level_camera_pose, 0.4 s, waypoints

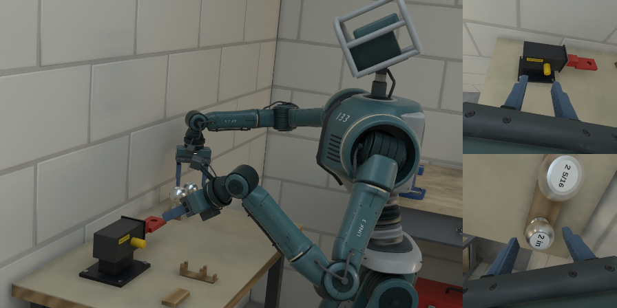R -75 644 2168, 0 100 0, -99 0 -15, 73. L -86 533 1533, -70 57 43, 51 -1 86, 40. Base. Camera 733, 2 24 97, 100 -9 0
R481661792500600500401500485073 L478633633430557543551499586040 B500500500

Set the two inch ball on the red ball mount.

R481668792
